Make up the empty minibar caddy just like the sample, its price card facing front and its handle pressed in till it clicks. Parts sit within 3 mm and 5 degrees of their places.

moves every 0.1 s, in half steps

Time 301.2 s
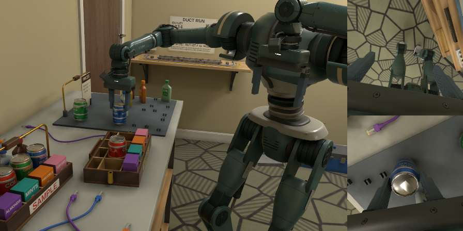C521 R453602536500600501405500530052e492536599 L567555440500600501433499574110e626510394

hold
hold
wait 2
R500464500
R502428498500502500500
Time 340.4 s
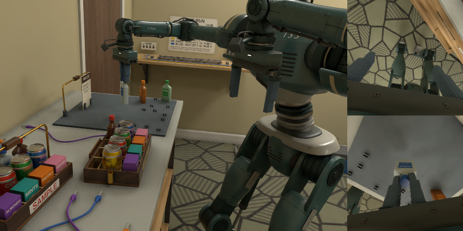C521 R454578563501600501432500574017e516529605 L548555429500600501451499587110e595510371

R499388462500506500500
R501406429500512500500e457488461 Le500500500
R501442399500518500500e447490448
R500472381500520500500e441492437
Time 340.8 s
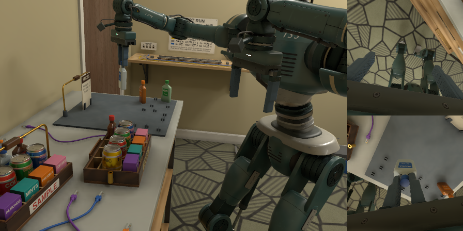C521 R454562550501600500438500579017e508527598 L548555429500600501451499587110e595510371

R499494373500522500500
R499500369500522500500
R499502371500522500500
R499500371498524500500
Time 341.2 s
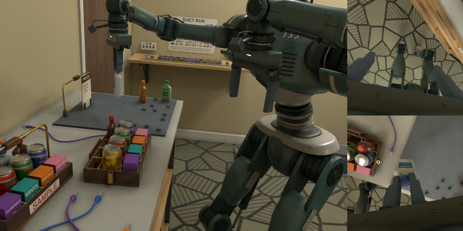C521 R454561520501600501453499588017e495527581 L548555429500600501451499587110e595510371

R499500373498524500500
R499500371498522500500
R499500371500522500500e472476397
R499500373500522502500e480470396
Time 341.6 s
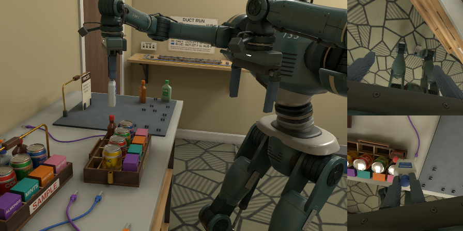C521 R453562493501600501469500595017e487525560 L548555429500600501451499587110e595511371

R500508379500522502500e488482397
R502524391498520500500
R499552428498514500500
R499576462
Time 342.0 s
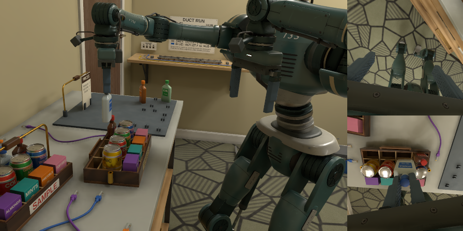C521 R453569474501600501480500598017e485524541 L548555429500600501451499587110e595511371

R498584488
R500574498500500500500
R498544502
hold
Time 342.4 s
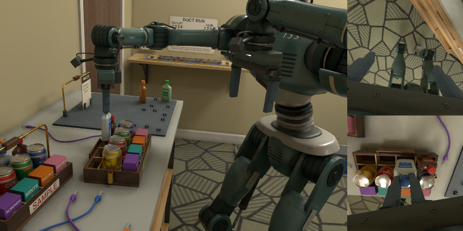C521 R453582473501600500481500598017e485531540 L548555429500600501451499587110e595511371

hold
hold
R502520502
R503542504
R503558504500502500500
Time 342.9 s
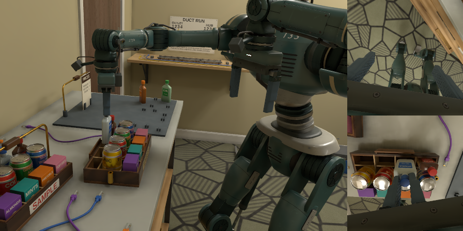C521 R453586473501600500481500598017e486533541 L548555429500600501451499587110e595511371

R500554502
R502544500
R500528500
R500516500
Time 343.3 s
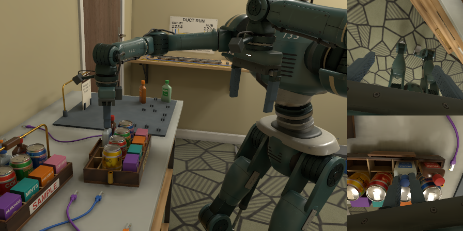C521 R454595474501600500481500598017e486537541 L548555429500600501451499587110e595511371

hold
hold
R500502500500500500510
R500502500500500500509
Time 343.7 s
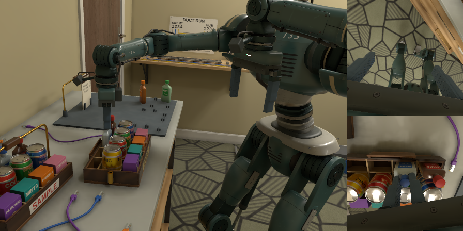C521 R453596474501600500481500598021e486538541 L548555429500600501451499587110e595511371

hold
hold
R500492500
R500462502
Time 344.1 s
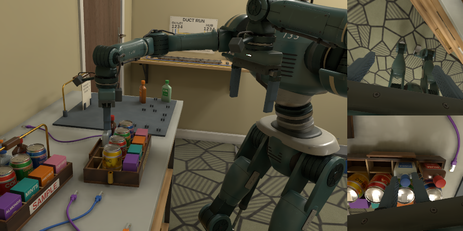C521 R453595474501600500481500598026e486538541 L548555429500600501451499587110e595511371

R503432510500500500519
R512434549500498500500
R520458590
R525482616500496500500
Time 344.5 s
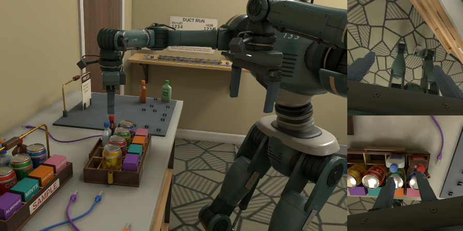C521 R455584480500600500481500598040e486533551 L548555428500600501451499587110e595511371

R528494621
R530502623500496498500
R529504625
R529502625500496500500
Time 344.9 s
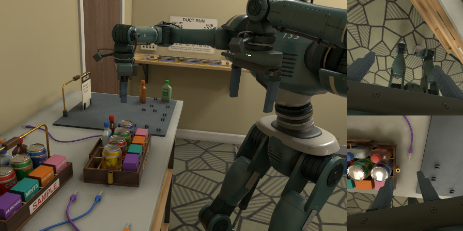C521 R462583508500600500478500598045e493533576 L548555429500600501451499587110e595511371

R529502625
R530502623502496500500
R528502619
R523500602
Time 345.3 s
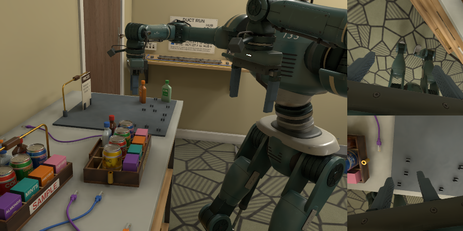C521 R468583534500600500476500597045e508531598 L548555429500600501451499587110e595511371

R519500580500498498500
R512500545
R504500516
hold
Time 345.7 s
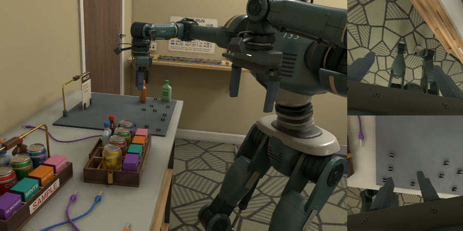C521 R471583545500600500475500597045e516529605 L548555429500600501451499587110e595511371

hold
B499499500
B496497500
B491492500
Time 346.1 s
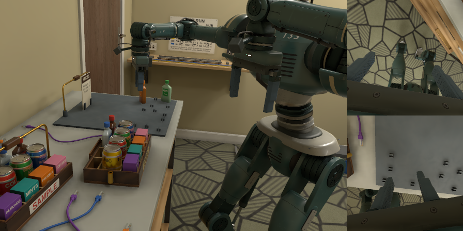C521 R471583545500600500475500597045e516529605 L548555429500600501451499587110e596511371

B485487500
B478481500
B472476499
B467471499
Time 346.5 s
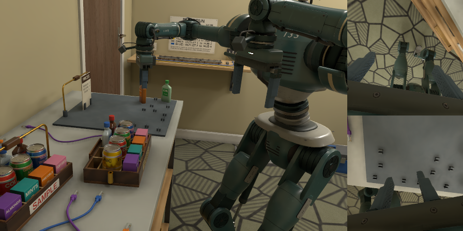C521 R474583554500600500475500597045e520529616 L551555437500600501451499587110e599511382

B463468499
B459465499
B457464499
B456463499
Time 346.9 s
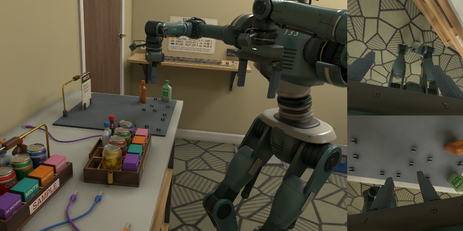C521 R483583577500600500475500597045e528529636 L559555460500600501452499588110e607511402

B457463499
B458463499
B460465499
B462467499
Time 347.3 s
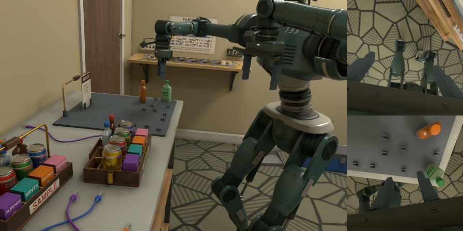C521 R491583599500600500476500597045e537529659 L567555483500600501452499588110e615511424

B466471500
B471476500
B477481500
B483486499
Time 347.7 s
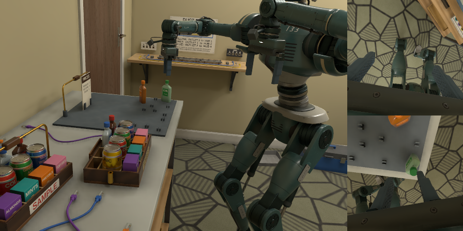C521 R497583615500600500476500597045e543529674 L574554498500600501452499588110e621511439

B490491499
hold
hold
hold
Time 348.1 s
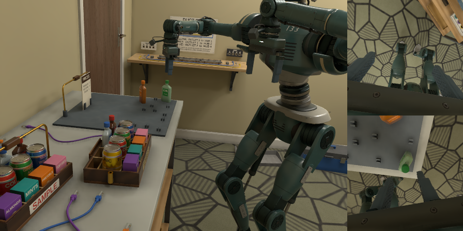C521 R498583618500600500476500597045e544529677 L574555501500600501452499588110e621511443

hold
hold
R496528503500498500494
R494554503502496500500
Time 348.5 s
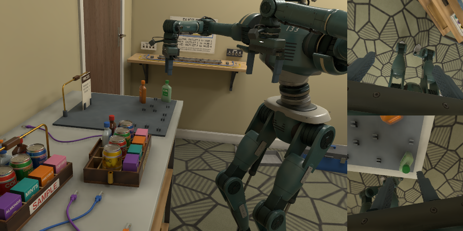C521 R498584618500600500475500597040e544530677 L574555501500600501452499588110e621511442

R496562503502496500494
R498550502
R498528500
R500510500
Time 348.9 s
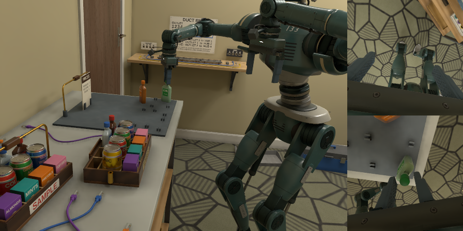C521 R498595619501600501474499596034e543531677 L574555501500600501452499588110e621511443

hold
R500500502500500500494
R500500500
R500500500500500500494
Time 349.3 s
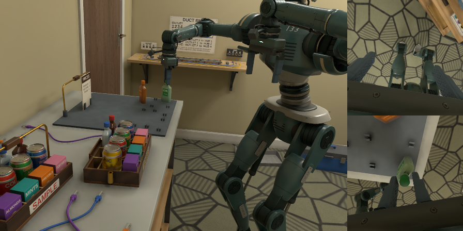C521 R498595619500600501474499596028e543531677 L574555501500600501452499588110e621511443

hold
R500500500500500500494
hold
R500500500500500500494
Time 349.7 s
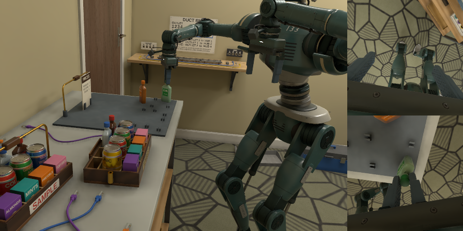C521 R498595619500600501474499596017e543531677 L574555501500600501452499588110e621511443

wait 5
R500500498
hold
hold
hold
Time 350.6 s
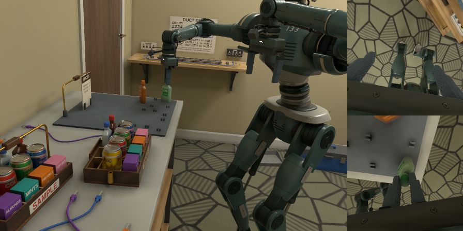C521 R498595618500600501474499596017e543531677 L574555501500600501452499588110e621511443

R500462500
R500422500
R500390498500498500500
R497382490500492500500
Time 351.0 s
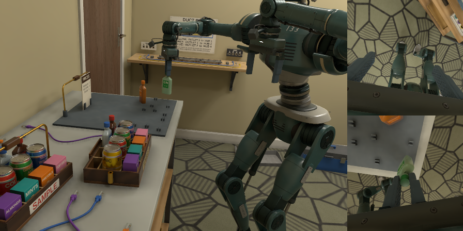C521 R498581618500600501473499596017e543530677 L574555501500600501452499588110e621511443

R484390468500476500500
R472410441500458500500
R463444420502446500500e430490427 Le500500500
R460472408502438500500
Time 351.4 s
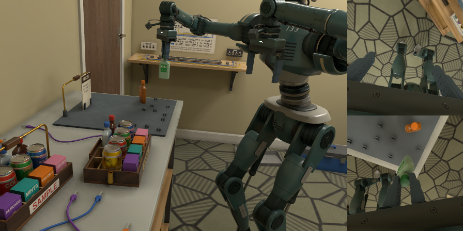C521 R493564610500600500454500589017e533528667 L574555501500600501452499588110e621511443

R457490407500436502500
R455498407500436502500
R456500409500436502500
R457500407500436502500
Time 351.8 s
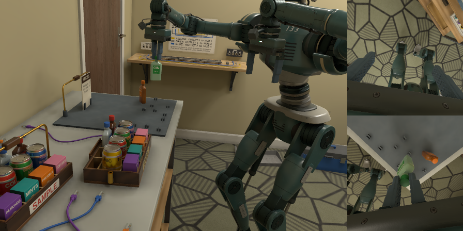C521 R483562588500600502416499554017e521527649 L574555501500600501452499588110e621511443

R457500407500436502500
R457500407500436502500
R457500407500436502500
R458498409500436502500
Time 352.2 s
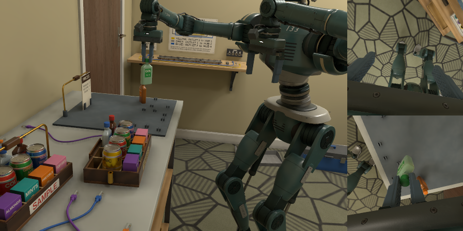C521 R475562571499600502401499516017e514526629 L574555501500600501452499588110e621511443

R461498416498442502500
R467500430498450502500
R478500458500470500500
hold
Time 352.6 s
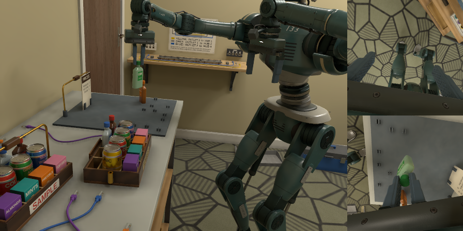C521 R468562554499600501403499476017e513523612 L574555501500600501452499588110e621511443

hold
R500500502498500502500
hold
R500500500500500500500
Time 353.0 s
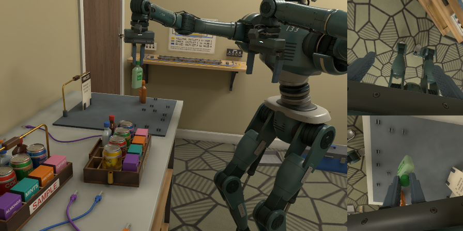C521 R468562554498600501403498476017e513523612 L574555501500600501452499588110e621511443

hold
hold
B501500501
B507501508
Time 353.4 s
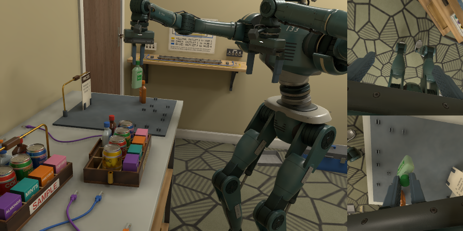C521 R467561554498600501403498475017e513523612 L574555501500600501452499588110e621511442

B519501522
B533502538
B546504552
B555505562
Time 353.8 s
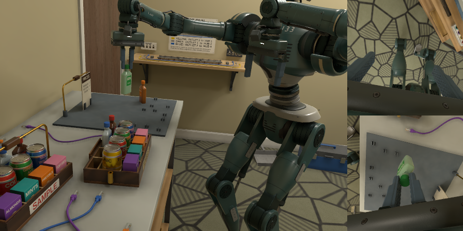C521 R458562527498600500407498464017e500523594 L571555487500600501442499581110e624511436

B561506570
B564507574
B563507573
B560506568
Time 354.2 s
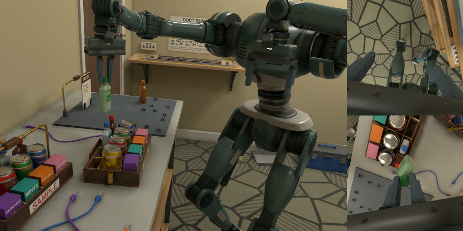C521 R450562476498600500416499445017e477523551 L568555460500600501426499567110e631511422

B553505560
B542504549
B530502536
B516501519
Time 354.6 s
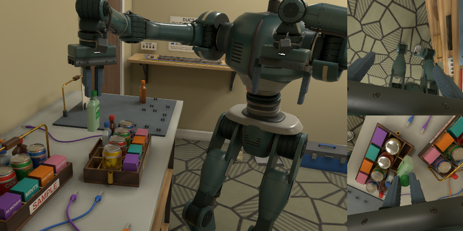C521 R450562444498600500424499435017e466523517 L570555444499600501418499557110e638511413

hold
hold
hold
hold
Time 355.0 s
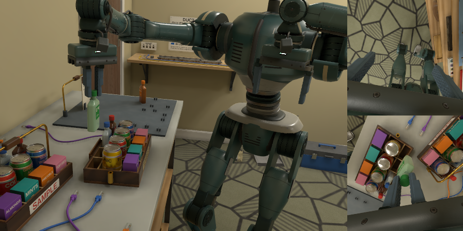C521 R450561444498600500424498435017e466523516 L570555444499600501418499557110e638511413

hold
hold
hold
R505526495
R509554491502498500500
